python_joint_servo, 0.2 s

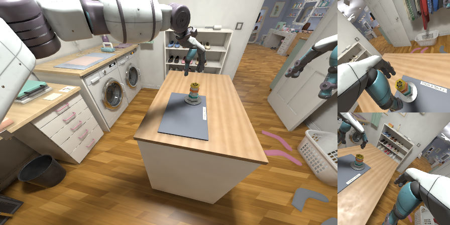R joints 94 65 -27 119 -109 102 -142, 647 -377 305, 0 0 -100, 100 0 0, 119, tips 21 -14 152, 30 130 154, 6 130 155. L joints 141 28 -102 82 100 -53 11, 868 -21 238, 1 0 -100, -73 69 -1, 80, tips 21 -8 153, 34 -108 155, 9 -108 155. Torso joints 374. Camera 238 13 471, 74 12 -66, 16 -99 0
right.servo_j([1.647, 1.142, -0.465, 2.079, -1.899, 1.772, -2.475])
right.gripper.move(0.119)
right.move_thumb(0.021, -0.014, 0.152)
right.move_index(0.030, 0.130, 0.154)
right.move_middle(0.006, 0.130, 0.155)
left.servo_j([2.458, 0.485, -1.786, 1.433, 1.747, -0.919, 0.197])
left.gripper.move(0.080)
left.move_thumb(0.021, -0.008, 0.153)
left.move_index(0.034, -0.108, 0.155)
left.move_middle(0.009, -0.108, 0.155)
torso.move(0.374)

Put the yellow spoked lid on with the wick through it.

right.servo_j([1.645, 1.142, -0.466, 2.076, -1.901, 1.770, -2.477])
left.servo_j([2.471, 0.512, -1.790, 1.475, 1.750, -0.924, 0.212])
left.move_thumb(0.021, -0.007, 0.153)
